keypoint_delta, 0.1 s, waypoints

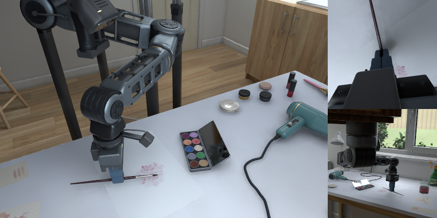R -136 517 438, 1 100 0, -10 0 99, 6. Camera 545, -2 57 82, 100 3 0

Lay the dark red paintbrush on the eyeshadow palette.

R532439513505499507494499492
